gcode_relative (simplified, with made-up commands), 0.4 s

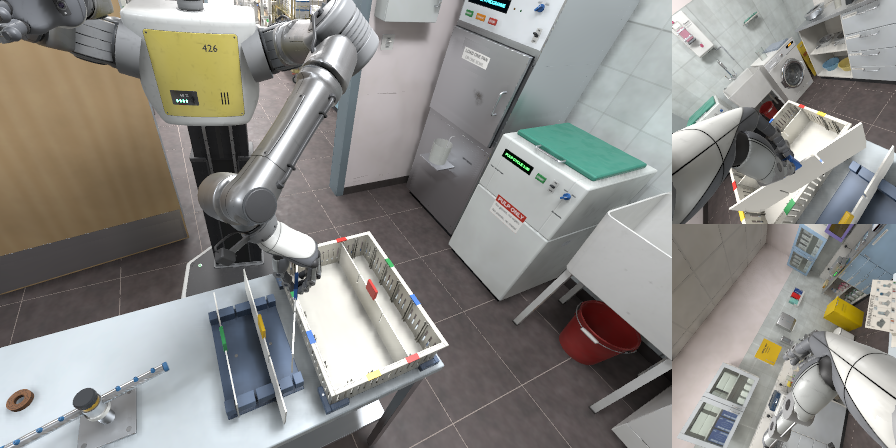R 560 -72 695, 73 67 14, 69 -72 -10, 104, tips 9 -10 133, 25 112 135, 7 113 135, -11 113 131. L 682 197 253, 1 0 -100, -15 -99 0, 2, tips 17 -42 134, 24 -60 134, 8 -61 136, -11 -62 131. Camera 1061 145 787, -70 21 -68, 20 97 10

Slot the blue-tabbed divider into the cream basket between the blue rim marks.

T1 G91 G1 X-0.1 Y0.8 Z0.0
T2 G91 G1 X2.9 Y59.7 Z0.6 A0.1 B0.4 C-26.1 S0.0
